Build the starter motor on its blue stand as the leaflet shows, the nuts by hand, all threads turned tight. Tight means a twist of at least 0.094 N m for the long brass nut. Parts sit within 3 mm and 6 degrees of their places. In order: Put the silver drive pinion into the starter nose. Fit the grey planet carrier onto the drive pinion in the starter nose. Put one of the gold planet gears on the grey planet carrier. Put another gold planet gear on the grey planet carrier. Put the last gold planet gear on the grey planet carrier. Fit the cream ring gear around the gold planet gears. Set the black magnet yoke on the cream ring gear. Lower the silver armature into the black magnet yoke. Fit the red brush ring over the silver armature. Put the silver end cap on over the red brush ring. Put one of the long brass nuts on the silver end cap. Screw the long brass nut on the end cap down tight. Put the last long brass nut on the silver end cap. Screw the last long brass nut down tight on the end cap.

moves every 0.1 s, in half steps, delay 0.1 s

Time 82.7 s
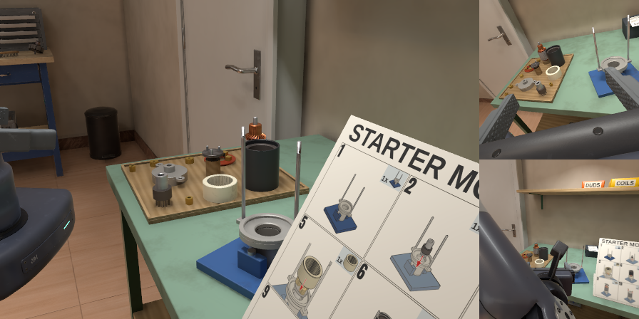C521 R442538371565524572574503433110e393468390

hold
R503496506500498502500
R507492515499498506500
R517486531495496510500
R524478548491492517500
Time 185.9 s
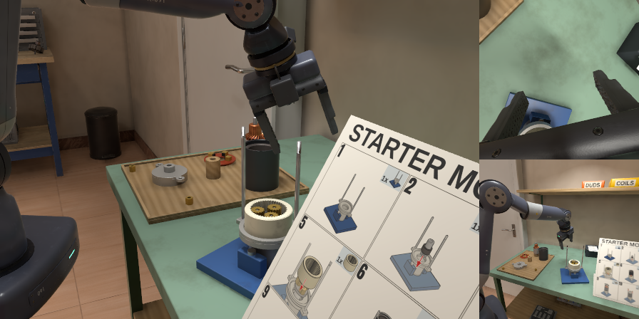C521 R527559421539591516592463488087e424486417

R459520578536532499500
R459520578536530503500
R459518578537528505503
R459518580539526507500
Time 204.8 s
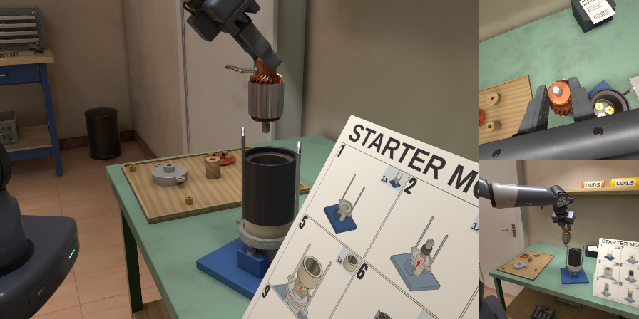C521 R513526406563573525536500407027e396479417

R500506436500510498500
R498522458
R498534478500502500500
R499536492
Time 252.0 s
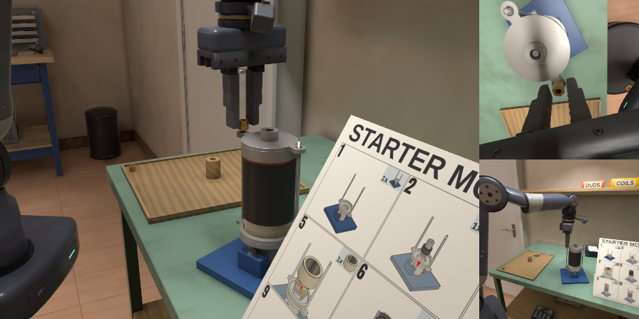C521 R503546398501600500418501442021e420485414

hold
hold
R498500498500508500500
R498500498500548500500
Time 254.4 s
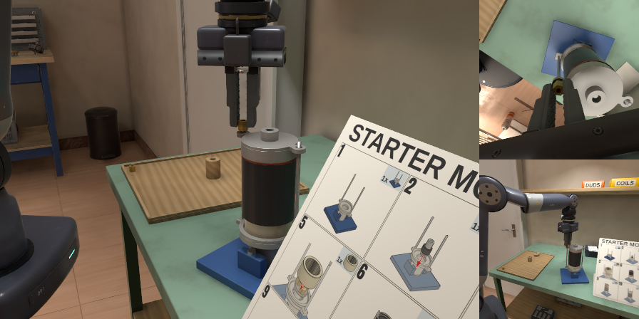C521 R503546398501600500593499462012e420485414

R498500500502608500500
R498500500500568500500
R498500500500524500500
hold
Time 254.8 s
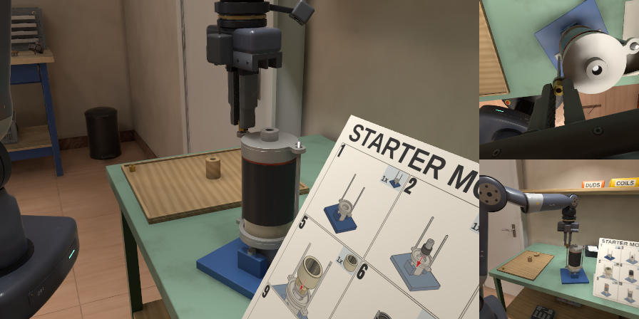C521 R503546398501600500554499416012e420485414

hold
R498500500500500500510
R498500500500500500509
hold
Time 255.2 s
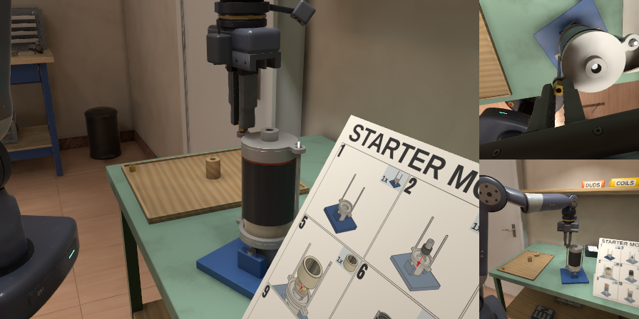C521 R503546398500600500552499415021e420485414

hold
R498498500500474500500
R498498500500426500500
R500498500500394500500
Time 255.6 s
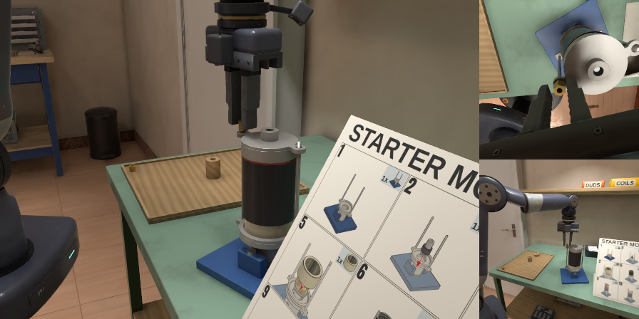C521 R503546398500600500564499424021e420485414

R500500498500386500500
R498500498500384500500
R498500498500382500500
R498498500500384500500
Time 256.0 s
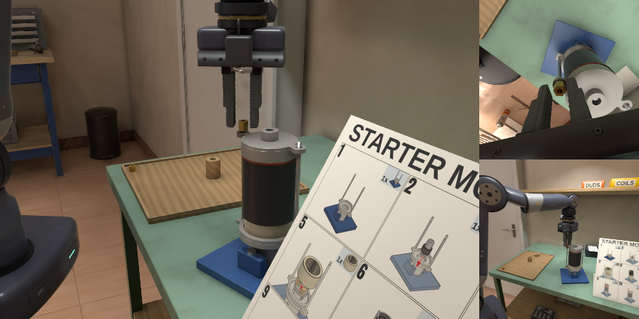C521 R503546398500600500600500499021e420485414

R498498500500384500500
R498498500500386500500
R498500500500382500500
R500500500500382500500
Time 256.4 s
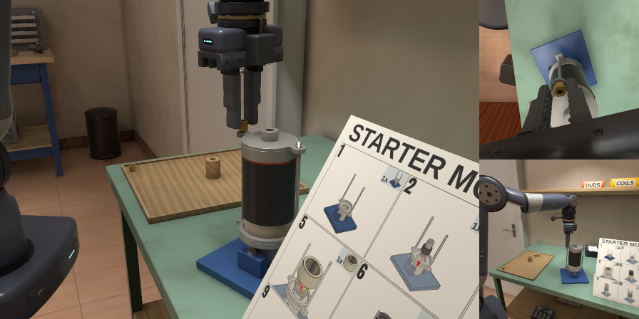C521 R503546398500600500565500576021e420485414

R500498498500384500500
R498498498500386500500
R498500500500384500500
R498500500500384500500
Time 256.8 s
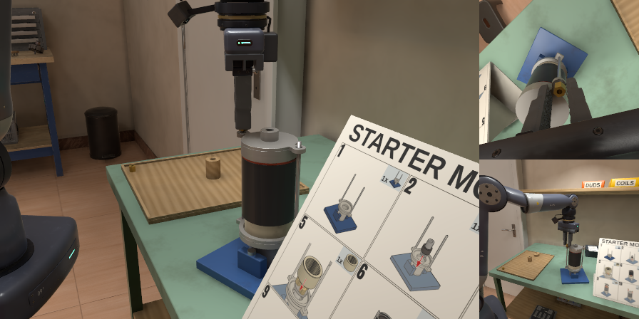C521 R503546398500600500484500599021e420485414

R498500500500384500500
R498498498500382500500
R498498498500382500500
R500500498500384500500
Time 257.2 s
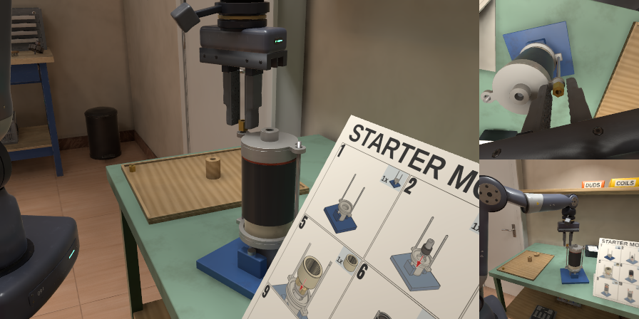C521 R503546398500600500414500551021e420485414

R500500500500384500500
R498498500500384498500
R498498500500382498500
R498498500500382500500
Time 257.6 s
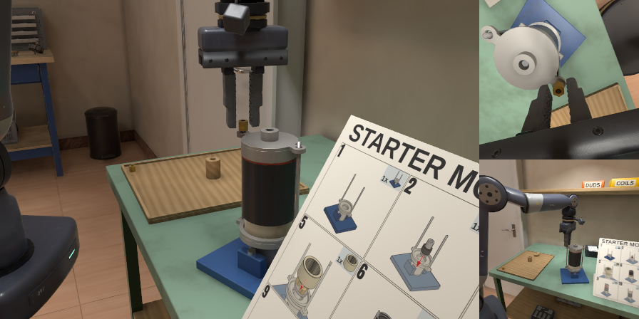C521 R503546398501600500410501457021e420485414

R498500500500384500500
R498500498500410500500
R498498498500456500500
R500498500500490500479
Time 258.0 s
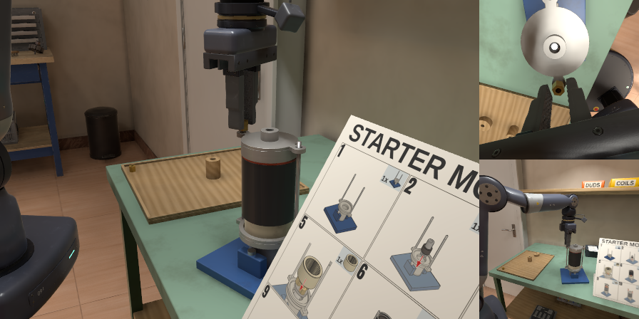C521 R503546398500600500451500413021e420485414

hold
hold
R498500498
R498500498500526500500
